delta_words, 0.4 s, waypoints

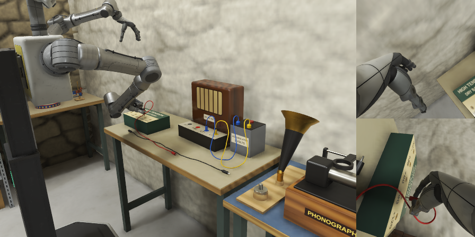R -223 491 1659, 86 51 10, -8 -6 99, 0, tips 18 39 122, 21 61 123, 7 49 67, -11 47 59. L -313 82 1926, 0 100 0, -82 0 -57, 104, tips 9 10 133, 25 -112 135, 7 -113 135, -11 -113 131. Base. Camera 610, -1 31 95, 100 5 0

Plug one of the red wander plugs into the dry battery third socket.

R down 3 away 1 tipaway 0t501512495i501488494m500500501r500499501 L left 1 tipaway 0 B500500500
